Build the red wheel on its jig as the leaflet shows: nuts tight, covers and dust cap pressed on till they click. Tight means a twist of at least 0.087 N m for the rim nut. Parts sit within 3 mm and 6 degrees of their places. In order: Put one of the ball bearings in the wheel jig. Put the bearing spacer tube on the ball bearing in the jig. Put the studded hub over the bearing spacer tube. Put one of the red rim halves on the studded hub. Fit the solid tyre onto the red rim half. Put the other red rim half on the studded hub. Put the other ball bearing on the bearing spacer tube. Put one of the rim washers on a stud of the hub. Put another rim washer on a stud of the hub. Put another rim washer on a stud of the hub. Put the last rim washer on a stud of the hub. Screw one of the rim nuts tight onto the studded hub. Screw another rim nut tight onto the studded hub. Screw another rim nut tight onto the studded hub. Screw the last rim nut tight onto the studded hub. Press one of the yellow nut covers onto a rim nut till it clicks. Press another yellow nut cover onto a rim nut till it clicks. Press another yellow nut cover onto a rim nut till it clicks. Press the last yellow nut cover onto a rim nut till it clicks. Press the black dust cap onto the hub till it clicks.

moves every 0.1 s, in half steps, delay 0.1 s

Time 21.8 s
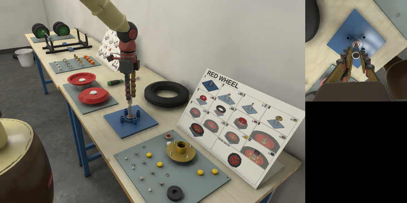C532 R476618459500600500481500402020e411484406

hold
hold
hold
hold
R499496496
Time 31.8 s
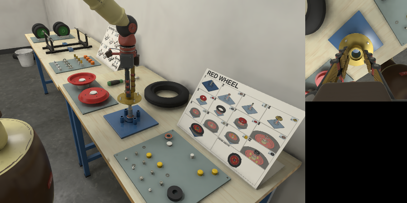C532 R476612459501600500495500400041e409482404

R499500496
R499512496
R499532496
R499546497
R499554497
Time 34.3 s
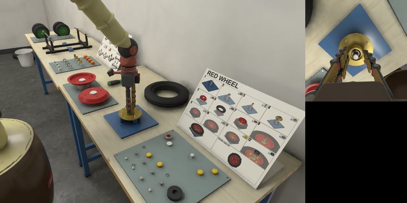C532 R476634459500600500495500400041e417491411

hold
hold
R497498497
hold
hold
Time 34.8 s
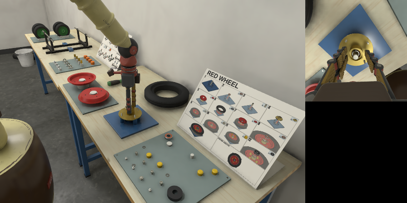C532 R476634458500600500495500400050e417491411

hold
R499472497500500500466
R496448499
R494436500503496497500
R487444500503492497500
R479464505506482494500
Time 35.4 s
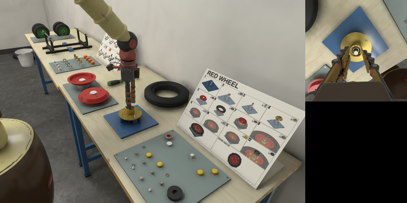C532 R476626459501600501496501400031e413487408

R473484511508472488500
R464496511509466486500
R462498512510466484500
R464500511510466484500
R464502511510466484500
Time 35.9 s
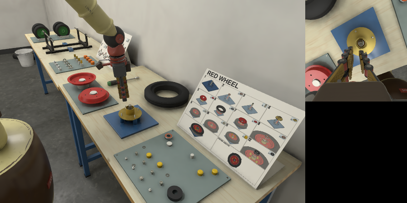C532 R468622461510599509521507402016e404482403

R464502511508466484500
R464500512508466484500
R462500512508466484500
R462500512509468482500
R462502512509468482500
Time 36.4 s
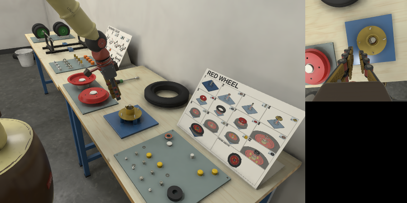C532 R459623465521595521551508414016e396479400

R464500512507468481500
R462502510507466481500
R462500512507468481500
R462500512507468479500
R461500514507468479500
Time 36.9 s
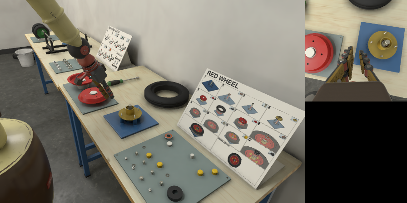C532 R450624469529589534575501434016e389479397

R459502513506468479500e490504505
R459500513506470479500
R459500513506470477500
R459500513506470477500
R461500514506470477500
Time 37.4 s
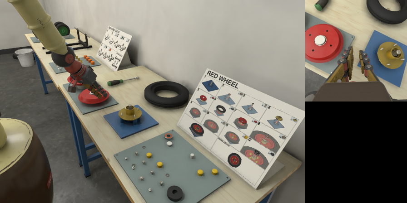C532 R440625473535581548589487457016e385479396

R462500512505472474500
R462500512505472474500
R462500512505472474500
R463500514506474472500
R462500512504474472500
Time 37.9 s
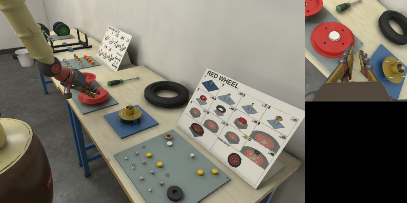C532 R430626477539569561592466480016e383482398

R460500511504474472500
R460500511504476470500
R460502511504476470500
R462502512504476470500
R462500512504478470500
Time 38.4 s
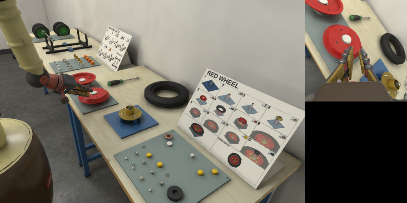C532 R420627481541556572582443498016e380488404

R460500511505478468500
R459500513505480468500
R460502511505480468500
R460500511506480466500
R460500511506482466500
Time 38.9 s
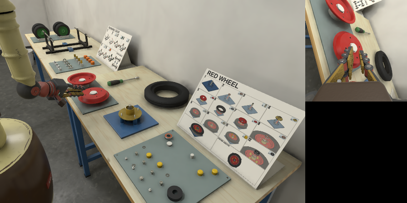C532 R410628484541542581561421510016e377496412

R460502511506484466500
R459500513506484464500
R457502512506484464500
R457500512506486464500
R460502511506486464500
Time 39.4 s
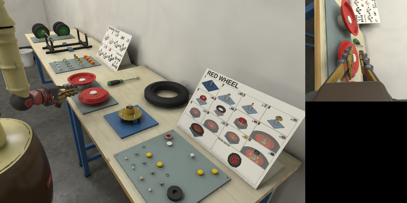C532 R399629488539525589531406513016e372508421

R462508510506488466500
R470524506505492474500
R480540503504496484500
R491546501
R496540499
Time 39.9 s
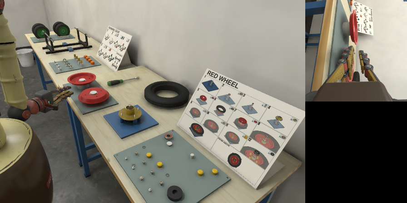C532 R391635491536511593505401510016e366523430

R499522496
hold
hold
hold
hold
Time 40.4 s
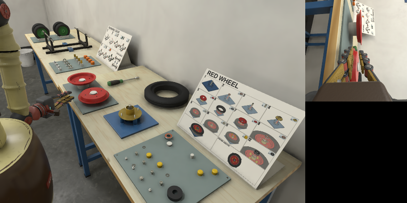C532 R391640491536511593504401510016e366529433

hold
R498498499
R500498500
hold
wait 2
R503508510
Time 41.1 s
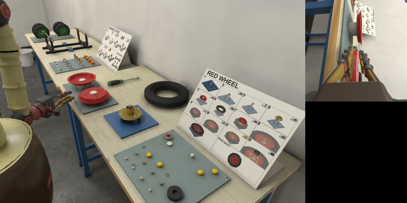C532 R391641492536511593504401510016e366529433

R509520522
R516522533500498500500
R519518536
R520508539
R517502540
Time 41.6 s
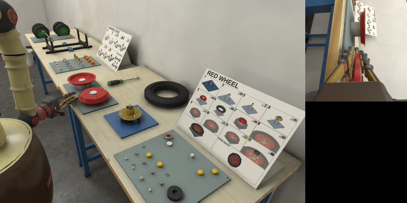C532 R394645498535511593504401510016e370534436

R518498538
R518498532
R515498524
R511498517
R509498512
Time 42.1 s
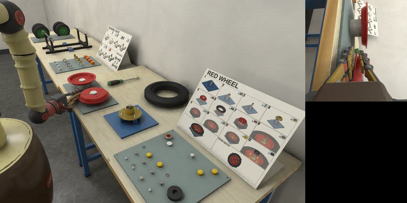C532 R400646508535511593504401510016e375535438

R507496511500500500484
R504496506
hold
R499494497
R499492497
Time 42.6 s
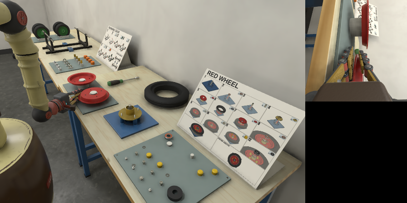C532 R401646511535511593504401510013e376535439

R499492497
hold
hold
hold
R499472497
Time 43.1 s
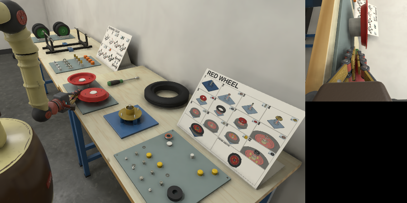C532 R401646511535511593504401510002e376535439

R501448496
R510428489
R523426476
R543442462499500497500
R563462448
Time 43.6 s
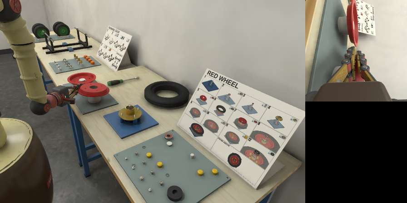C532 R404634508535512593505401510003e378523432

R575478438499500496500
R579482433499502496500
R580482431498502495500
R580482431
R579482433499502497500
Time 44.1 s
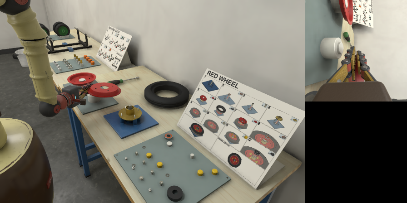C532 R423628493535513593503401512003e395516420

R579484433499502497500
R580484431497502497500
R579486433
R573492439497502497500
R562502446
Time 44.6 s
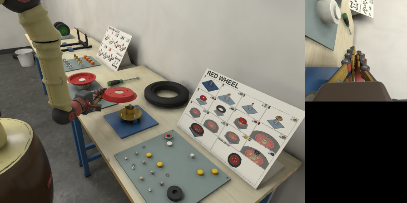C532 R445625475535514593503401514003e411512403

R546522461
R530540475
R514548486
R503540492
R498522495
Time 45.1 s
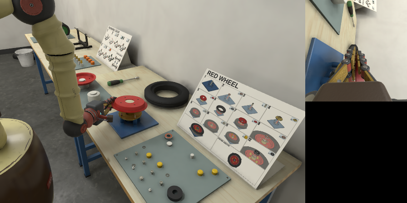C532 R456633466535515593502401515003e422519396

hold
hold
R499494497499500497500
hold
R500500500499500497500
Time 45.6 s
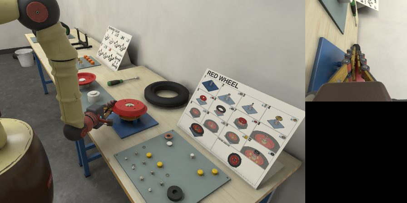C532 R456636465536515592502401515003e423522397

R499504502
R499506502496500499500
R499506502
R498506499
R497504497
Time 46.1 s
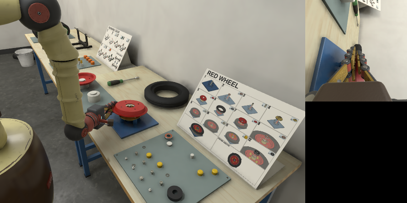C532 R457638466536517592502402517003e423523398

R498500495501500498500
R496498492503500497500e515514501
R499498491
R502498494504500495500
R499498496506500496500
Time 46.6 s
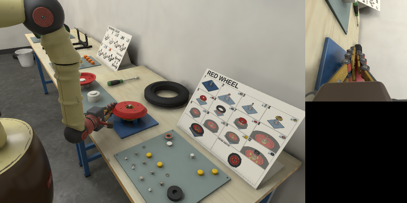C532 R456639466536515592501401516003e425525398

R497498497
R494496498503500497500
R494496500
R494496500503500497500
R496498499
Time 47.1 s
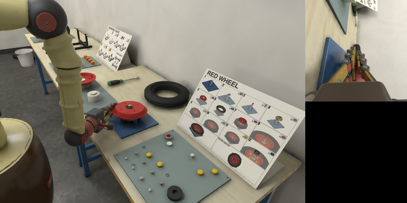C532 R456640466536511593500401512003e426528399

R501500498503500497500
R503500499503500497500
R503502499505500498500
R501502498
R498502499503500499500
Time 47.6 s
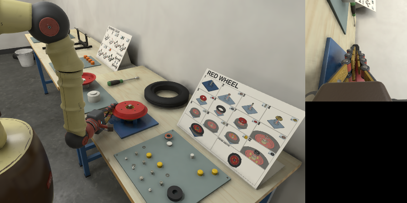C532 R456641466536508593498400509002e427532399

hold
hold
hold
R499486497499500502500
R499474497495500502500
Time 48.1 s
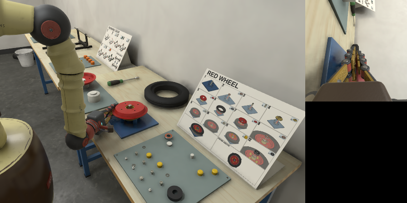C532 R456641466536507593497400508002e428533400

R500468500490500503500
R498470499487498502500
R499480497491498501500
R499488497
hold
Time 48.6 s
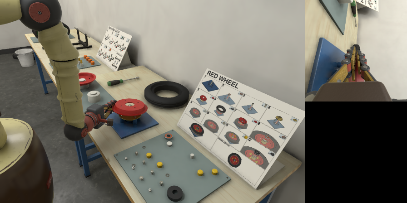C532 R456636466535515592501401516003e424522398

hold
R499500497499502497500
R499506497498502499500
R498508499498502499500
R498508499498502499500
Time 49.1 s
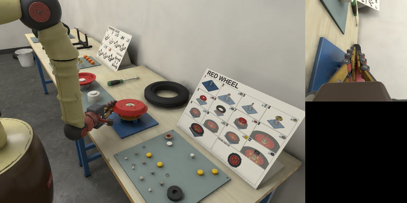C532 R456637466536516592502401516003e424522398

R498506499
R499502497
R499498496
R498498493503500497500
R498498493506500496500
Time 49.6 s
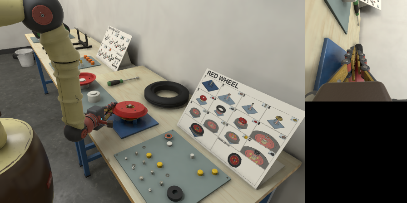C532 R456639466536517592503401517003e424524399

R500498494
R499496496503500497500
R497496497503500497500
R494498498503500497500
R494498500503500497500
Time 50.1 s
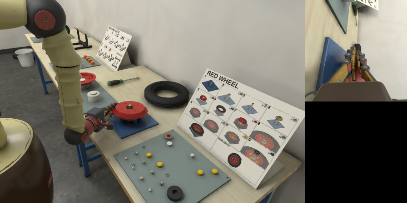C532 R456640466537513592501401513003e426527399

R496496499503500497500
R498498499
R500500500503500497500
R501500498
R501500498503500497500
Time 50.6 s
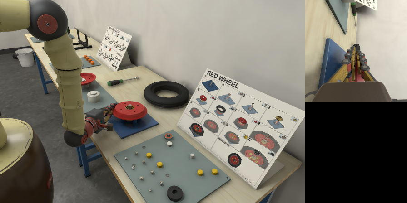C532 R456641466537510593500401510003e426530399

R501502498503500497500
R498502499503500497500
hold
R499494497
hold
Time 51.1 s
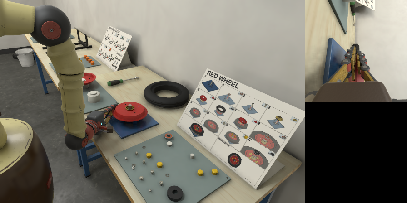C532 R456642466537507593499400507003e427533400

hold
R499502497498500499500
R499508497494500500500
R497512497491500501500
R497514497491500501500
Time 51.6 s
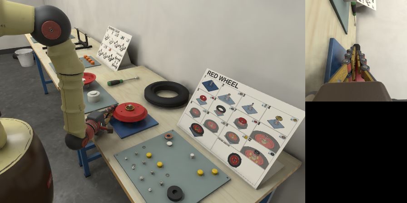C532 R456643466537509593500400509003e428533400

R499508497
hold
R499496497
hold
R499496497500500500514
R499496497500500500505
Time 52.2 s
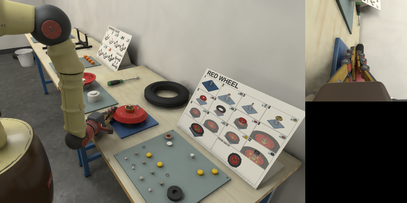C532 R456646466537513592501401513003e428533400

hold
hold
hold
hold
R496496499
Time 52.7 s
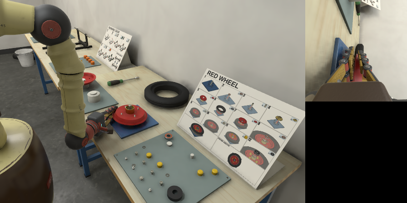C532 R456645466537513592502401513011e428533400

R483496505
R469496508
R462496512
R467496509
R479496505
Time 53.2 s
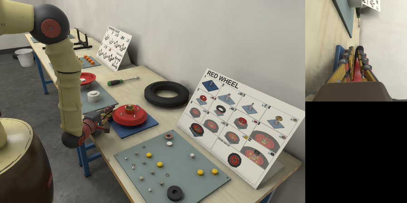C532 R452645468537513592501401513011e425533403

hold
hold
hold
R499472497
R496452499
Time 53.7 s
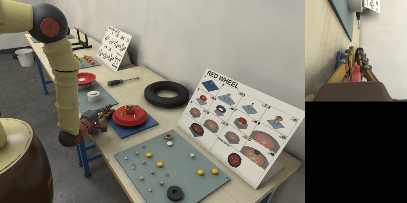C532 R449645469537513592501401513011e424533405

R498458499
hold
R501496498
hold
hold
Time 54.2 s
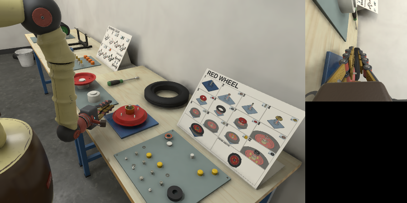C532 R449639469537513592502401513011e421526403

hold
hold
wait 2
R499496497500500500540
R499468497500500500540
R499432497500500500540
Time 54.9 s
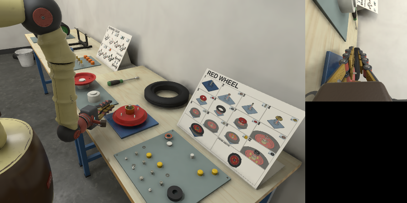C532 R449639469537513592502401513011e421526403

R504420499498502506540
R514436503497506514540
R529460508494512521540
R540482512492518527540
R542490513491520531540
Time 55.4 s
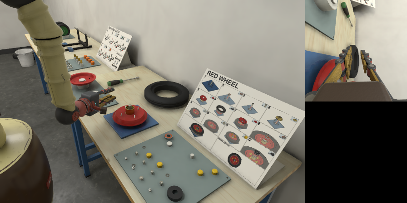C532 R453624470541520589514402516029e413508399

R541494510493520531538
R539492510493520531500
R539492510493522531500
R539490510493524531500
R539492510494524530500
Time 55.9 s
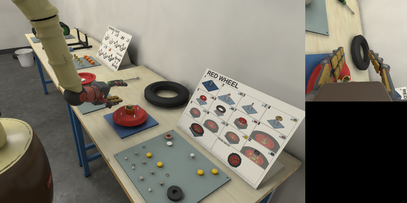C532 R465623474548539579545412516072e407498400

R539492510494524530500
R539494510496524530500
R539494510496524528500
R537496509496526528500
R537496509496526528500
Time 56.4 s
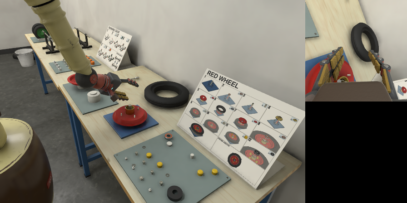C532 R476622477551555566569428507072e405491401

R537498509497526527500
R537500509497528527500
R535500508497528527500
R535500508497528527500
R536498506498528525500
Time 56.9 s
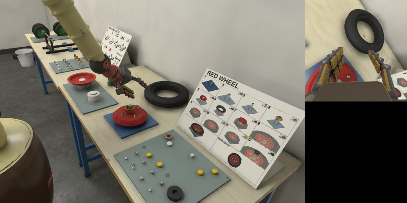C532 R486623480549570552585448489072e406489404

R537498509499528525500
R535500508499528525500
R528500506499524521500
R518498502500516513500
R511496500499510508500
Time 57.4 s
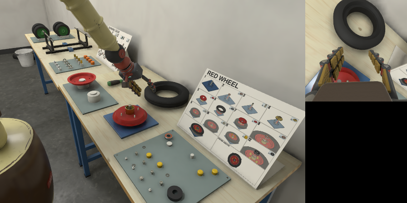C532 R494624483544581540589467469072e413488410

R509496499500508506500
R513494500502508507500
R515496501500510506500
R514500503500512511500
R521500506502518518500
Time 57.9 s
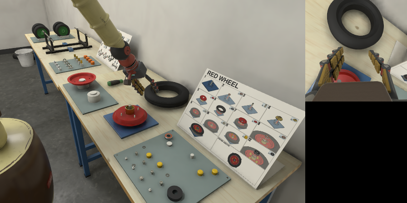C532 R498624483542584535588473461072e417487413

R530500506500526523500
R535500508500530523500
R535502508498530523500
R533500508498530523500
R533498508497532520500
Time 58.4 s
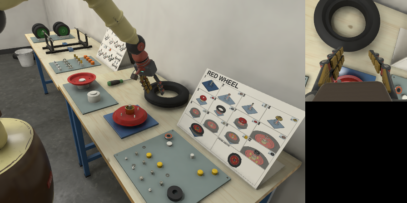C532 R507626486530592525578492438072e425493418

R533500508497532520500
R533500510497532520500
R535500508495532520500
R535498508496532518500
R535500508496534518500
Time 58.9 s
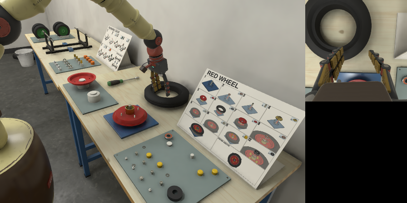C532 R516626489519597515559501419072e433501422

R535498510494534517500
R535500510492534516500
R533500510493532514500
R530502506493532514500
R524506504493530513500
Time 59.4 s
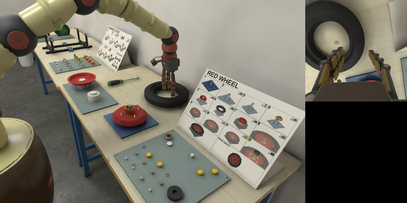C532 R525627492506600505531503405072e443516428

R518514504495518509500
R510520501497508503500
R503510499
hold
R497494497
